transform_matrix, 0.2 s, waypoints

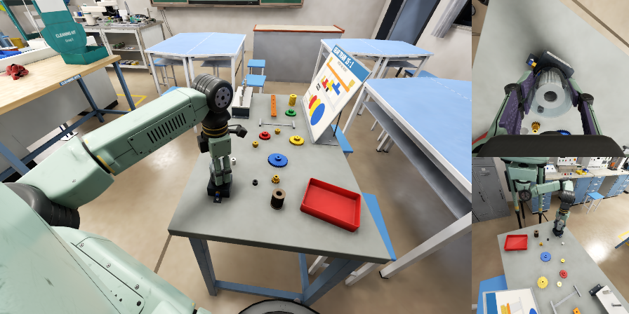R 529 301 82, 0 0 -100, 56 83 0, 54. Base. Camera 226 45 494, 63 40 -67, 54 -84 0
matrix: -0.831 0.556 0.004 0.529 0.556 0.831 0.000 0.301 -0.003 0.002 -1.000 0.082; gripper: 0.054
base: 0.000 0.000 0.000

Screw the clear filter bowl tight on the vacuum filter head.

matrix: -0.457 0.889 0.003 0.529 0.889 0.457 -0.002 0.301 -0.004 0.002 -1.000 0.082; gripper: 0.045
